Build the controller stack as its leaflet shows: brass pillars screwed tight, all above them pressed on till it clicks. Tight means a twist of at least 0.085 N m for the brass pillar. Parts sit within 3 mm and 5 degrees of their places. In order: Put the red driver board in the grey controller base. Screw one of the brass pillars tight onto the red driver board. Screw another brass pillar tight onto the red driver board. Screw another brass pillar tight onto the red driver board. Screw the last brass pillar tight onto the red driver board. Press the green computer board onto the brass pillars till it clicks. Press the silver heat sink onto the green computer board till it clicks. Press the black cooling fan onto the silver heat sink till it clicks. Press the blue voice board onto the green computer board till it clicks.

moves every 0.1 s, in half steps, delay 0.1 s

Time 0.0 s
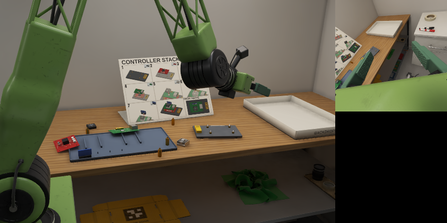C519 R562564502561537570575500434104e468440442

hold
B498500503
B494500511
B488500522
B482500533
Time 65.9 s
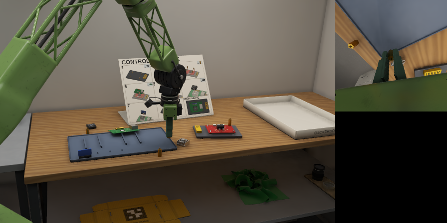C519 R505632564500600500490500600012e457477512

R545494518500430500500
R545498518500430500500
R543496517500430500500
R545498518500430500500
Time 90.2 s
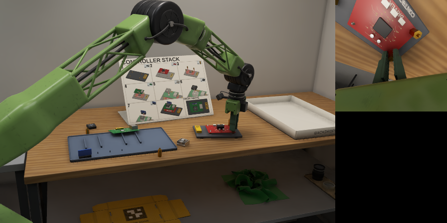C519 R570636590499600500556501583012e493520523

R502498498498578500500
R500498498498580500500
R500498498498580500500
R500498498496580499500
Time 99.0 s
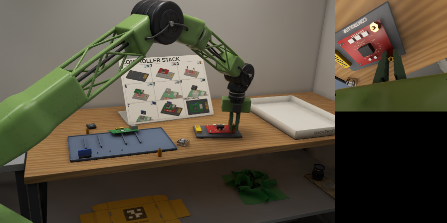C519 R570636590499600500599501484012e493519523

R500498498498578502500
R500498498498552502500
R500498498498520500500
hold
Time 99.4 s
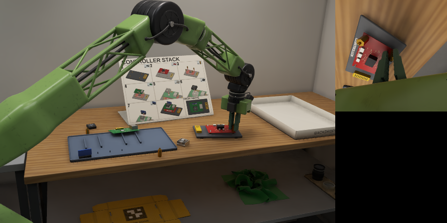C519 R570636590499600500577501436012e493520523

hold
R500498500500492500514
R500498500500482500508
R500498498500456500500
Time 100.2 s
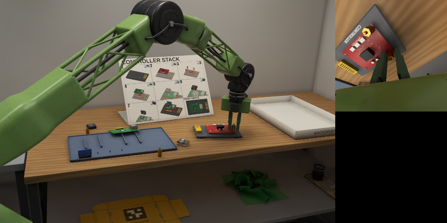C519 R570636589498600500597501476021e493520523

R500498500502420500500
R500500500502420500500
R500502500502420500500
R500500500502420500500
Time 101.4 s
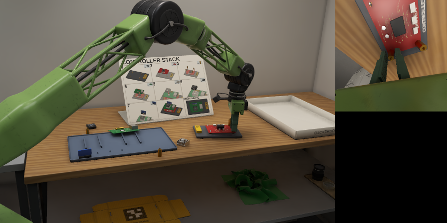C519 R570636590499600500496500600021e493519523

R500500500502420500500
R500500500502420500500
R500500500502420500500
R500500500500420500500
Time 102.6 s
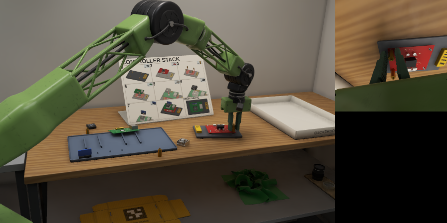C519 R570636589499600500405499468021e493519523

R500500500500420502500
R500500500502422502500
R500502500502422500500
R500500500502420500500
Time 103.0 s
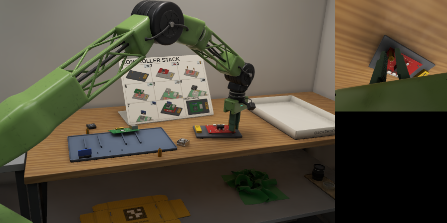C519 R570636590498600499441498420021e493520523

R500498500500434500500
R500500500500468500500
hold
hold
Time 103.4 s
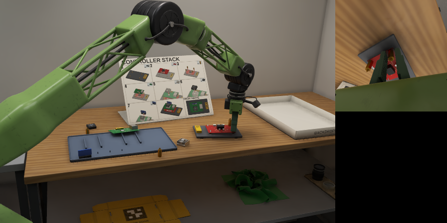C519 R570636590498600499482499402021e493520523

R500500500500506500486
R500500500500518500500
R502500500500544500500
R502500500498566500500
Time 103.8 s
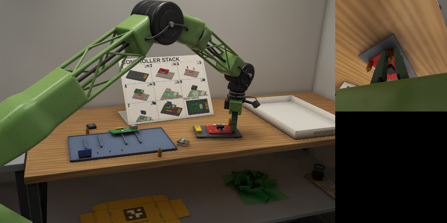C519 R570636590498600499476499403014e493520523

R502500500498576498500
R500500500498580498500
R500500500498580500500
R500500500498578500500
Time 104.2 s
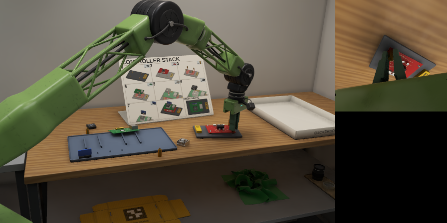C519 R570636590499600500428499430012e493519523

R500500500498578500500
R500500500498580500500
R500500500498580502500
R500500500498578502500
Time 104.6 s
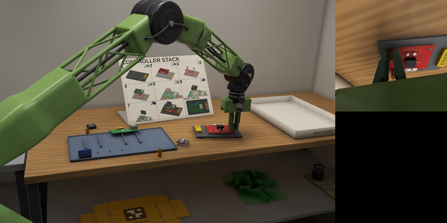C519 R570636590499600500401499484012e493519523

R500500500498578500500
R500500500498578500500
R500500500498578500500
R500500500500578500500
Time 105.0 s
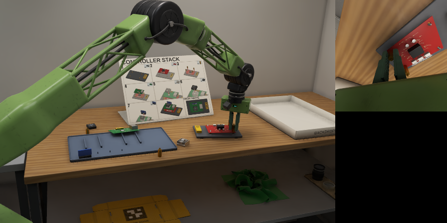C519 R570636590499600499410499543012e493520523

R500500500500580500500
R500500500498580500500
R500500500498578500500
R500500500498578500500
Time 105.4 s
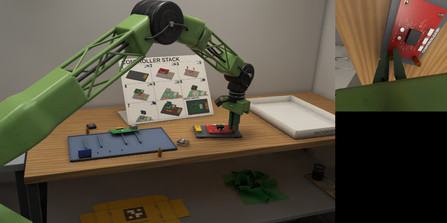C519 R570636590499600499451500587012e493520523

R500500500498578500500
R500500500498578500500
R500500500498578500500
R500500500498578500500
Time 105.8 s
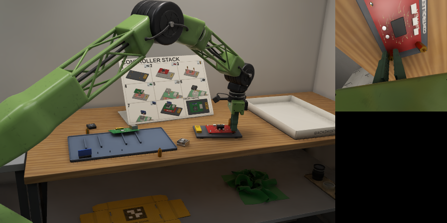C519 R570636590498600499509501600012e493520523

R500498500498580500500
R500498500498580500500
R500498500498578500500
R500498500498578500500
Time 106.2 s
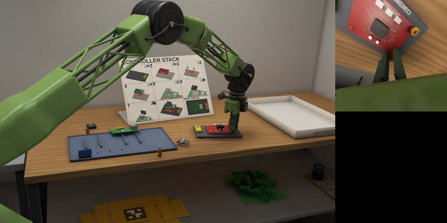C519 R570636590498600500564501577012e493520523

R500500500498580500500
R500500498498580500500
R500500498498578500500
R500500500498558500500
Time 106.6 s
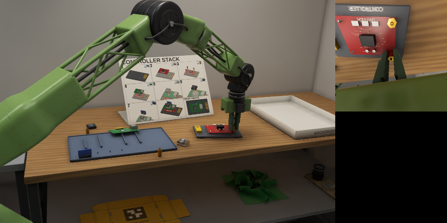C519 R570636590499600500596501527013e493519523

R500500500498526500500
R500500500500506500500
hold
R500500500500500500515
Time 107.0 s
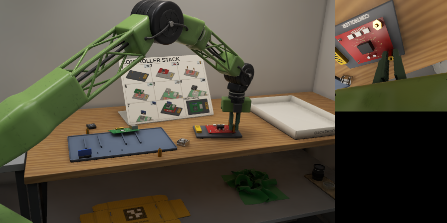C519 R570636589499600499600501500013e493519523

hold
hold
hold
hold
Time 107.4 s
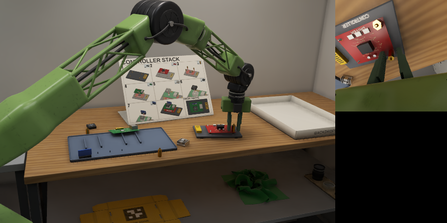C519 R570636589499600499600501500028e493519523

R500482500
R500454500
R486438491500484502500
R464442476500460502500
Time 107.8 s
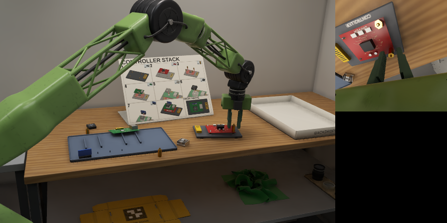C519 R570631589499600499600501500028e492517522

R446460464500440502500
R437482458500430502500
R434498455501426504500
R432498455501426504500
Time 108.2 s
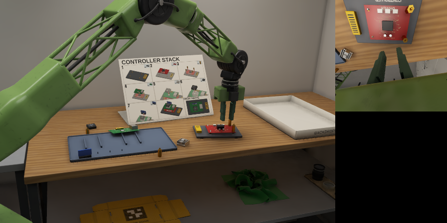C519 R559623582498600499591502541028e484503517

R432498455500426502500
R432500455500426502500
R432500455502426502500
R434500455502426502500
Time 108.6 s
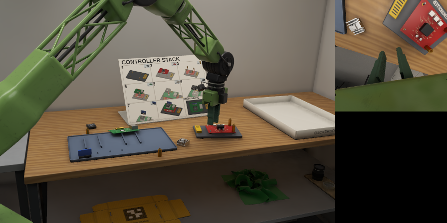C519 R544623572498600498554503584028e476491512

R434498455502426502500
R434498455502424502500
R432500453502424502500
R432500455502426500500
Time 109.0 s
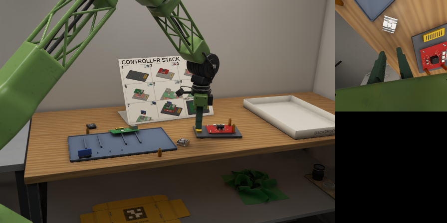C519 R530622562498600499500501600028e468481506

R434498455502426500500
R434498455500424500500
R434500455500424500500
R432500455502426500500
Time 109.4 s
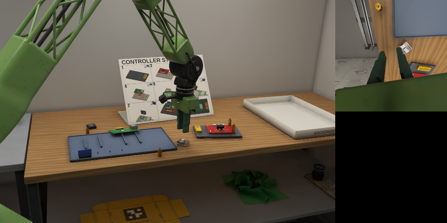C519 R515622552499600499445500583028e460472501

R434504455502426500500
R435512458502426500500
R450526467500442500500
R474542480500470500500
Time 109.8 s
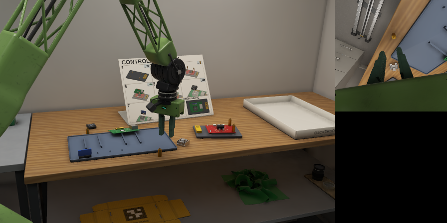C519 R500624543500600500408500540028e452465497

R491540494500490500500
hold
hold
R500498500500500500500
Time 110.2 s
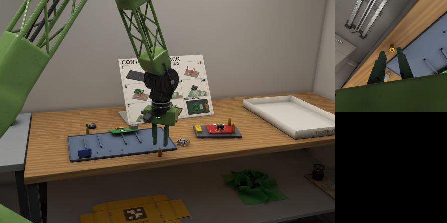C519 R496631540500600500404500527028e454468499

hold
R500500500
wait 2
R500504500
R500524502500504500500
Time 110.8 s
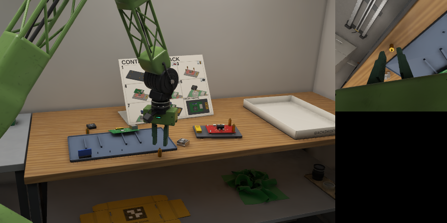C519 R496631540500600500404500526028e454467499

R501544504500508500500
R501548504500506500500
R500540500
R500522500
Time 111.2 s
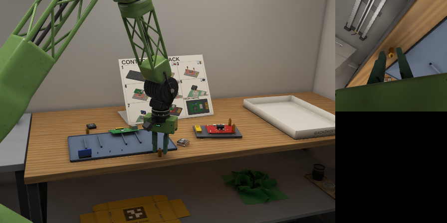C519 R496639541500600500405500530028e458472503

hold
hold
R500500500500500500479
hold
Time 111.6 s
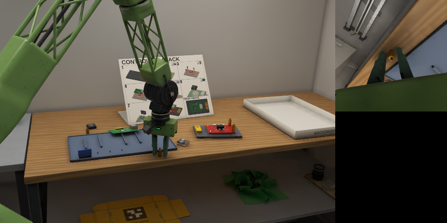C519 R496641540500600500405500530027e460474505

hold
hold
R500496500
R500474500
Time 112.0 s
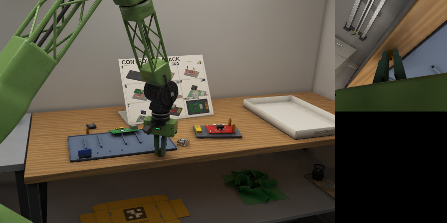C519 R496641540500600500405500530012e460474505

R505452505500494500500
R519448525500472502500
R535460546498448502500
R545478559498436500500
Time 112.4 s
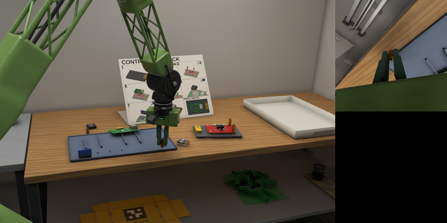C519 R499632544499600500401499516012e456470501

R546490561500432500500
R548496561502430502500
R548498563502430500500
R548498563502430500500
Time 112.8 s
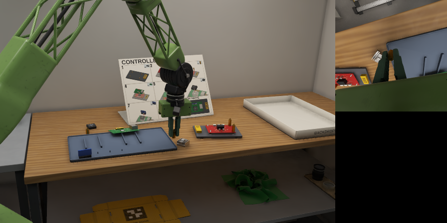C519 R510629558498600499407498464012e459475506

R548498561500430500500
R548498561500430500500
R548496561502430500500
R548496561502430500500
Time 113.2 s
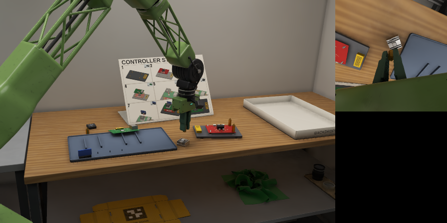C519 R520629572498600498439497421012e464483513

R548498561502432500500
R546498563502432500500
R548496561502430500500
R548496561502430498500
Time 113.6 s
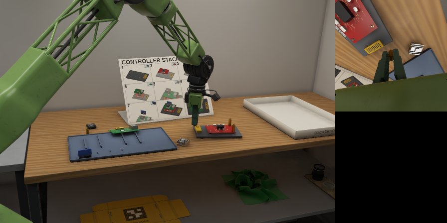C519 R531628585498600498488498401012e469492520

R548500561502432498500
R546498561502432498500
R543502558502436498500
R532512544502452498500
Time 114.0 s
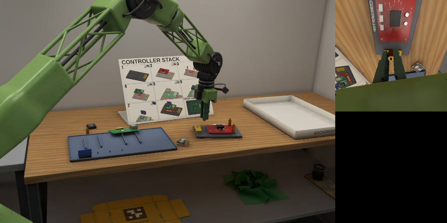C519 R542627599499600499540499408012e474502527

R519522525502472498500
R510516510502488500500
R503504503500496500500
R500500500
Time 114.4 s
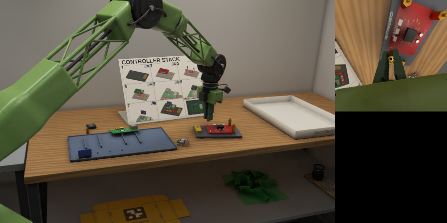C519 R545630604500600500557500418012e477509531

hold
hold
R500512500502500502500
R500524502
